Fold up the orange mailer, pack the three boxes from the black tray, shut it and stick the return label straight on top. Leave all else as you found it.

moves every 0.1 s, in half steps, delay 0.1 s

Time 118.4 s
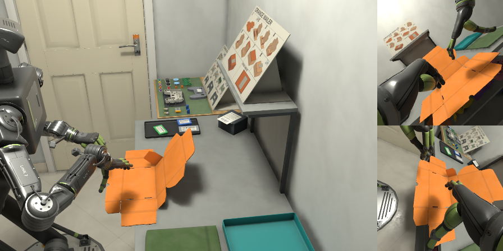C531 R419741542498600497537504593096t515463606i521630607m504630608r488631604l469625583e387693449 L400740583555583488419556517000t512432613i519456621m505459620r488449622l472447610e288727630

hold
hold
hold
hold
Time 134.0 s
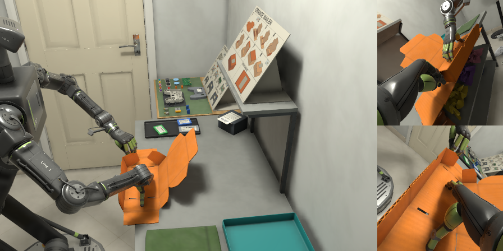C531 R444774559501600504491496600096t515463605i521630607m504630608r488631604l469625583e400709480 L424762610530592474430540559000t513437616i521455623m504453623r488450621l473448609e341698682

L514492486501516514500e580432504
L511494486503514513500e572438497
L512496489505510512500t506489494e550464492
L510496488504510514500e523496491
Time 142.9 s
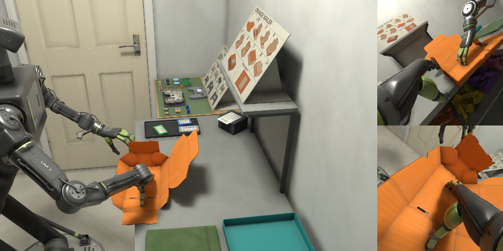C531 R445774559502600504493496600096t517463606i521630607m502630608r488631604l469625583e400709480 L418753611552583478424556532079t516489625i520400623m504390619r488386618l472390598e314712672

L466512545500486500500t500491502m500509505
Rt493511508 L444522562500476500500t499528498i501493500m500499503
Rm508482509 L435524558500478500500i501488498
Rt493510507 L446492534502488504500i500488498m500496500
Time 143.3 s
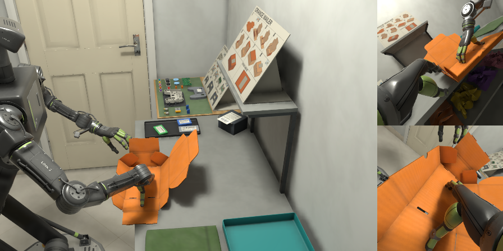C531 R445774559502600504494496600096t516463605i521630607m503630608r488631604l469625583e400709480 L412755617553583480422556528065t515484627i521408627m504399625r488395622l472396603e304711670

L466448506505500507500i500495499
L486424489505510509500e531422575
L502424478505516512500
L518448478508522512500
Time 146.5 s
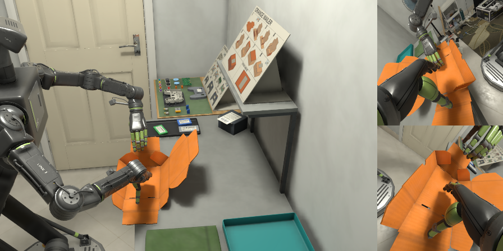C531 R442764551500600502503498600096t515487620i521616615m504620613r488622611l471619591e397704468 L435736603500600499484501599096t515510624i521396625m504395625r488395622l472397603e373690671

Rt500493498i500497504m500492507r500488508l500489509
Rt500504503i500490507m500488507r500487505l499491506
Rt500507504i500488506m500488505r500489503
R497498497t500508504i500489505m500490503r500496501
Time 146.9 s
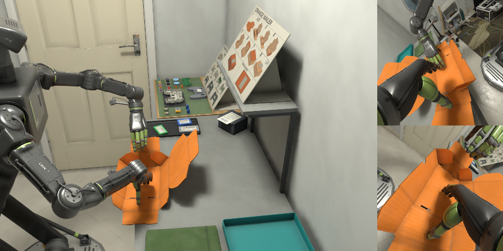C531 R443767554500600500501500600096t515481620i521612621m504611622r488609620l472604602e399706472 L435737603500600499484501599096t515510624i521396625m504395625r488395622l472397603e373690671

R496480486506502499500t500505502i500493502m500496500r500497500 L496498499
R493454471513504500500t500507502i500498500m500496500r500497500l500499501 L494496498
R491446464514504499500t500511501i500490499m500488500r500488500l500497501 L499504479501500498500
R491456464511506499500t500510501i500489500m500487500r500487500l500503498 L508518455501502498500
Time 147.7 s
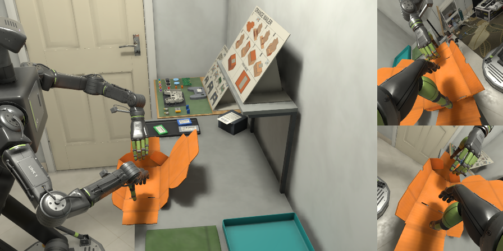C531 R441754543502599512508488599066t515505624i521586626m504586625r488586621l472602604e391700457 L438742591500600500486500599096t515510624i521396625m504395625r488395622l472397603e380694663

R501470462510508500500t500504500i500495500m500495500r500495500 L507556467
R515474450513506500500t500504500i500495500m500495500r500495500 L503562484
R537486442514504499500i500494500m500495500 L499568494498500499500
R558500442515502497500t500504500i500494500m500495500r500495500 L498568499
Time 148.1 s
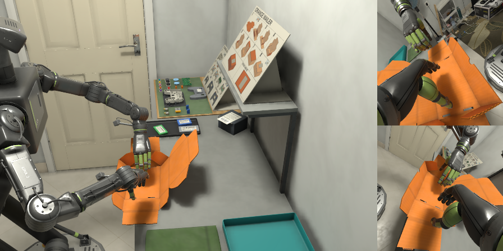C531 R443748534503598519513481597050t515512624i521577626m504576625r488577621l472603603e386697450 L440754583500600501488499599096t515510624i521396625m504395625r488395622l472397603e382700655

R577514454514500499500t500504500i500494500m500495500r500495500 L499558502
R590524476511500499500t500504500i500494500m500495500r500495500 L499538502e499510489
R592530492510500498500t500504500i500494500m500495500r500495500 L499524502
R588534497508500496500t500504500i500494500m500495500r499495500 L497520503
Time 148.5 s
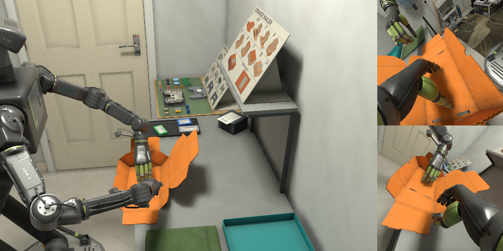C531 R459751524504595530514470594038t515517624i521569626m504570625r488570621l472603603e390700456 L440767583500600500488500599096t515510624i521396625m504395625r488395622l472397603e381705651

R568548499504500498500t500504500i500494500m500495500r499495500 L496516502
R541568500501500498500t500504500i500494500m500495500r500495500
R521566499t500504500i500494500m500495500r500495500 L496510502
R507536501t500504500i500494500m500495500r500495500
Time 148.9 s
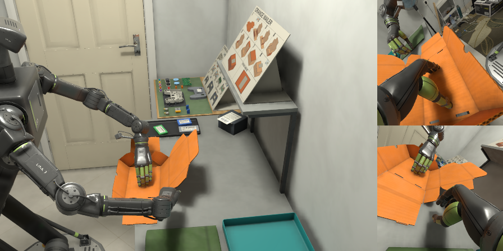C531 R474762524504594535513465593026t515521624i521562626m504564625r487564621l472603603e402704474 L441769583501600498488502599096t515510624i521396625m504396625r488395622l472397603e381706650

Rt500504500i500494500m500495500r500495500 Lt501500500m499500501
R498500499t500504500i500493500m500495500r500495500
Rt500504500i500494500m500495500r500495500
Rt500505500m500495500r500495500
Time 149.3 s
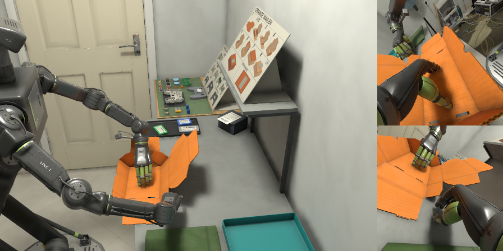C531 R475767524505594535513465593015t515526624i521555626m504557625r488558622l472603603e404704479 L441769583501600498488502599096t515511623i521396625m504396625r488395622l472397603e381706650

Rt500505500m500495500r500495500
Rt500504500m500496500r500496500 L495514503
Rt500505500 L495520503
Rt500505500 L495524503
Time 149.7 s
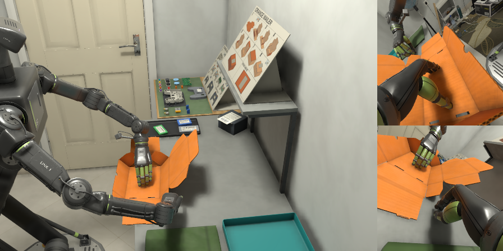C531 R475767524505594534513465593004t515531625i521549625m504551626r487552622l472603603e404704479 L441769583501600498488502599096t515511623i521396625m504396625r488395622l472397603e381706650

Rt500505500 L496526505t501498501m498499502
Rt500505500 L495528506m498498502
Rt500505500 L495528506
Rt500505500 Lt501496501
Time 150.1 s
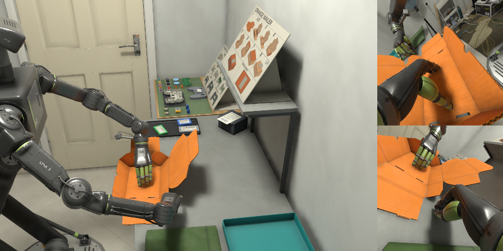C531 R475767524505594534513465593000t515537625i521549625m504550626r487551622l472604603e404704479 L441769582502600497489503599096t515512623i521396625m505397625r488395622l472397603e381706650

Rl500499500 Lm497497502
Rt501509497i500496498m500498499 Lt500496501
Rt501516493i499492496m500496497l500498501 L493530505t500495501m497496502
Rt503524489i499488494m500494497l500497501 L493532505
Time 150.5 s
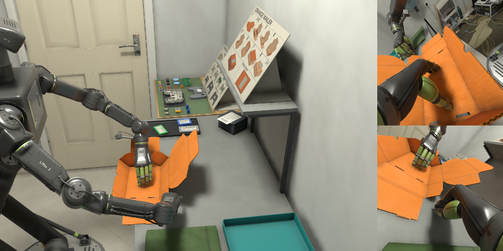C531 R475767524505594534513465593000t515540625i521550626m504550625r487551622l473601604e404704479 L441769582502600497489503599096t516512623i521396625m505397625r488395622l472397603e381706650

Rt504528486i499486493m500494496l500497501 Lt500494502m496496502
Rt505531484i499484492m501493497l500497502 Lt500494502m496495502
R500498516t506531484i499484492l499497501 Lt500493501m496495501
R497498539503500500500 Lt500495501
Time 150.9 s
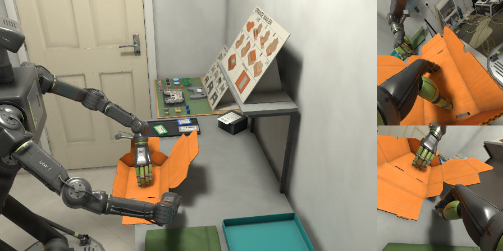C531 R475767524505594534513465593000t512542623i519549625m504548624r488551622l473594607e404704479 L441769582502600497489504599096t515512623i521396625m505397626r488395622l472397603e380706650

R489496545l500493502e486510489 Lt500493502i500502501m499499500
R479490538503502500500m500492495l500494502 Li500503501m499500500
R466482526506502499500l500494502 Lt500494502i500502500
R453478523507500501500 Lt499494502
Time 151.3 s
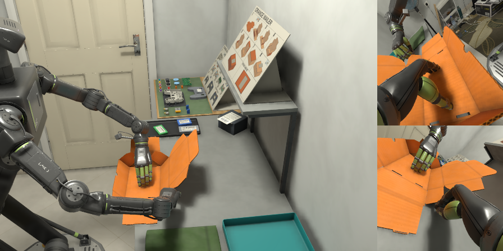C531 R473765531506593535514464592000t513544623i521548625m505549625r487551622l472588609e401706476 L441769582502600497489503599096t516513623i521398625m505398624r488395622l472397603e381706650

R448480522507500501500l500499500 Lt499494502i500499500
R448484525507502501500 Lt499494502
R451490532506508499500 Lt499495501i500499500
R457494537504518498500 L492532506
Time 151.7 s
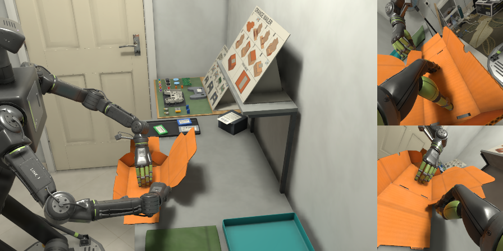C531 R463760534507591540515459590000t513545623i521549625m505549624r487551622l472586610e392709466 L441769582502600497488503599096t516513623i521397625m504398624r488395622l472397603e381706649

R465494539503528500500t506527485m500492496l501500500
R474496538500532500500e476492470
R484498536499534502500 Lt500496502
R492500532499534502500
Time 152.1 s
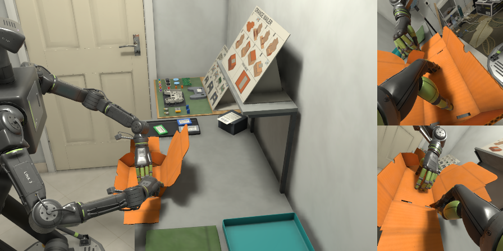C531 R455759542515591539532458585000t513546623i521550625m504549625r487551622l473586610e384709459 L441769582502600497488503599096t515514622i521397625m504398624r488395622l472397603e381706649

R496500530499532502500e497500497
R497498529499528502500e484526513 Li500499500
R500500528497526500500e470548530 L491534508
R506502528496530502500e461566548 Lm500498501
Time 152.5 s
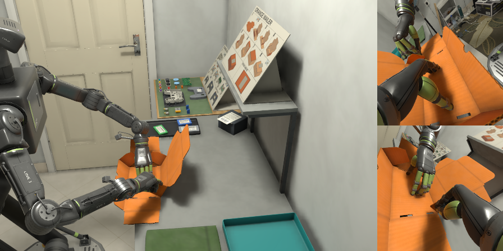C531 R454759549522591534551459576000t513546622i521550625m503549625r487551622l473586610e383710458 L441770582502600497488503599096t516514622i521397625m504398624r488395622l472397603e381706649

R510504526496534502500e455572564
R512506526496536502500
R517508524495536503500
R517512524495536503500
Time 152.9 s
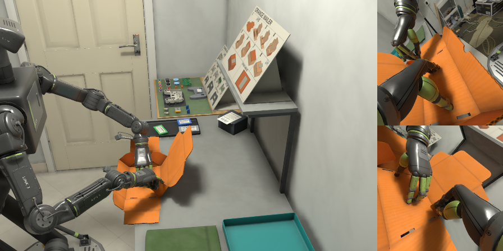C531 R455760554528592526568462562000t513546622i521550625m503549625r487551622l473586610e374724471 L441770582502600498488503599096t516514622i521397625m504398623r488395622l472397603e381706649

R518514522497536503500
R519516521499536502500
R519516518497534500500e479524576
R512512510497520500500
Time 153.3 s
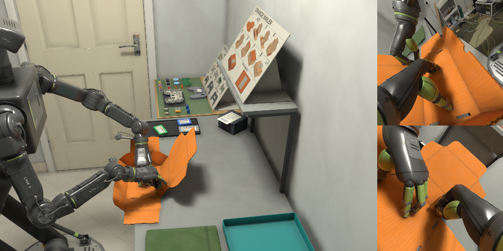C531 R459762559531594517584465542000t513546622i521550625m503549625r487551622l473586610e367734490 L441770582502600498488503599096t516514622i521397625m504398623r488395622l472397603e381706649

R500502503
R473482501501494498500
R448462504502486494500
R439448499504484493500
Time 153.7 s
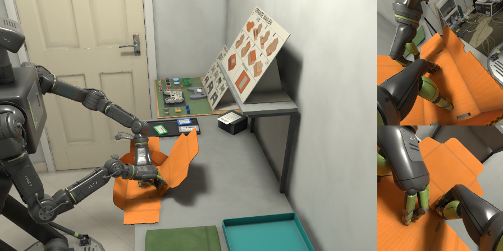C531 R459763560532594514587465535000t513546622i521550625m503549625r487551622l473586610e364735494 L441770582502600498488503599096t516514623i521397625m504398623r488395622l472397603e381706649

R440446492505488491500
R441446487506492489500
R443448484506494489500
R442454473507496488500
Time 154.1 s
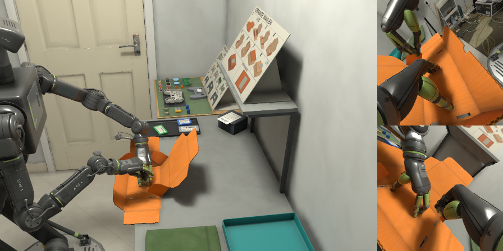C531 R444750559538590521580457542000t513546622i521550625m503549625r487551622l473586610e355735485 L441770582502600498488503599096t516514623i521397625m504398623r488395622l472397603e381706649

R440464466507500488500
R436472461507504488500
R442476460507506488500
R466486475
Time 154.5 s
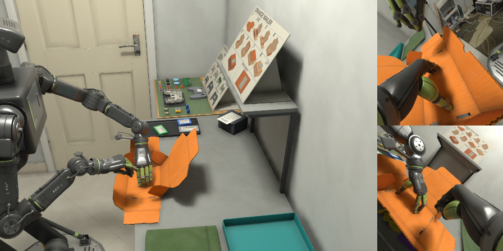C531 R430741552547585525575447540000t513546622i521550625m503549625r487551622l473586610e340732476 L441770582502600498488503599096t515514622i521397625m504398623r488395622l472397603e381706649

R492498494501502498500
R504502501
R504502501 L494534508
hold
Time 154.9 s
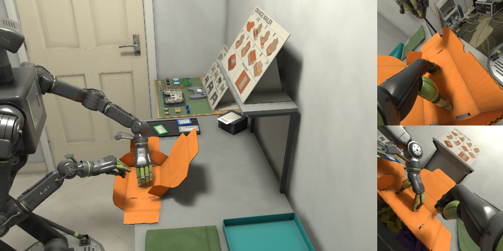C531 R426739548550583526574444537000t513546622i521550625m503549625r487551622l473586610e332731474 L441770582502600498488503599096t515514622i521397625m504398623r488395622l472397603e381706649

hold
hold
R504502501
R507504501
R507504501
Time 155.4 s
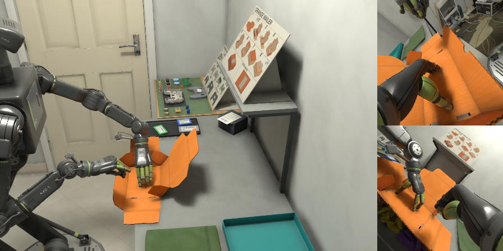C531 R426739548550583526574444537000t513546622i521550625m503549625r487551622l473586610e332731474 L441770582502600498488503599096t516514622i521397625m504398623r488395622l472397603e381706649

hold
hold
R476510485503506497500
R449522471504512493500
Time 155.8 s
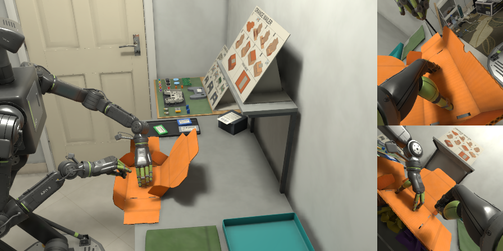C531 R426740548550583526574444537000t513546622i521550625m503549625r487551622l473586610e332731474 L441770582502600498488503599096t516514622i521397625m504398623r488395622l472397603e381706649

R435526465504512493500
R437526466504512493500
R441528467504514493500
R447534470504512493500
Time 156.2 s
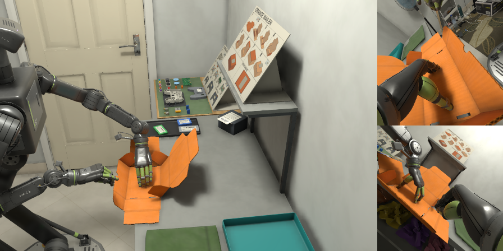C531 R413745541557579523573439529000t513546622i521550625m503549625r487551622l473586610e306723479 L441770582502600498488502599096t515514622i521397625m504398623r488395622l472397603e381706649

R465552479502508494500
R485568490502504494500
R503576500501502496500
R516574503500500497500
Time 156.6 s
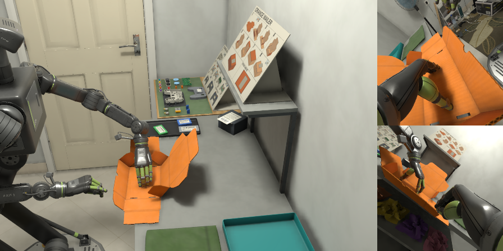C531 R404756536562575521572434523000t513546622i521550625m503549625r487551622l473586610e290716493 L441770582502600498488502599096t515514622i521397625m504398623r488395622l472397603e381706649

R539562503
R556546505
R559514504498494506500
R551482501494488513500
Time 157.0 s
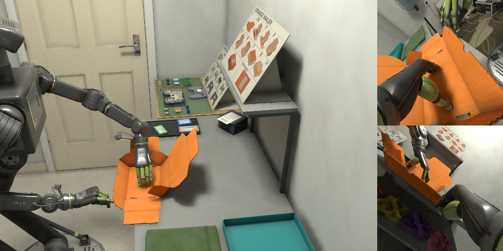C531 R411769537564574521571433523000t513546622i521550625m503549625r487551622l473586610e298723500 L441770582502600498488502599096t515514622i521397625m504398623r488395622l472397603e381706649

R544470497494484516500
R540472499494482516500
R536480501493476515500
R530488504491470514500
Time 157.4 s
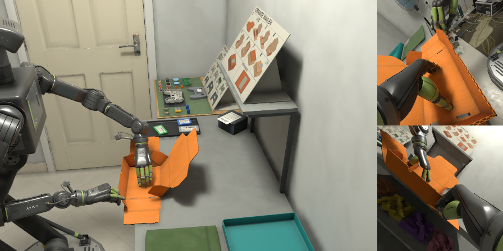C531 R421765537553581525574441533000t513546622i521550625m503549624r487551622l473586610e316727475 L441770582502600498488502599096t515514622i521397625m504398623r488395622l472397603e381706649

R526490506490468515500
R523490506490470515500
R524492509490470515500e631436435
R524492512489468514500e629430451
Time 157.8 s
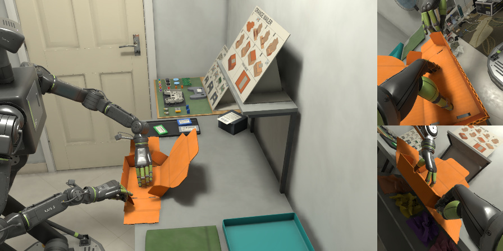C531 R426762539539587530569451554000t513546622i521550625m503549624r487551622l473586610e344718453 L441770582502600498488503599096t516514622i521397625m504398623r488395622l472397603e381706649

R520490514492470516500e622430468
R517490517493472521500e609434484
R516490521492474522500e601438500
R514488527492474522500e596442512
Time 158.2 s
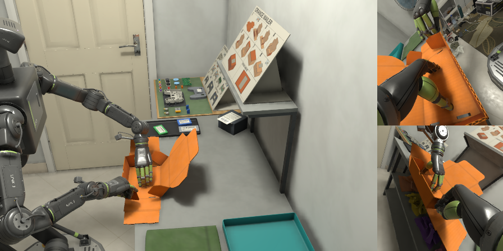C531 R429760542521593530560464571000t513546622i521550625m503549624r487551622l473586610e370703445 L441770582502600498488503599096t516514622i521397625m504398623r488395622l472397603e381706649

R509490536492474522500e593448525
R506492543489476522500e586460537
R496498551489476520500
R486506555489478517500 L491534508
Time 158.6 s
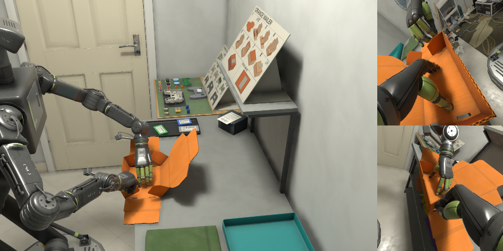C531 R430758548500597525550478584000t513546622i521550625m503549625r487551622l473586610e390692450 L441770582502600498488503599096t516514622i521397625m505398623r488395622l472397603e381706649

R477514551491484511500
R471518541493488505500
R481512523496494502500
R496500507498498499500
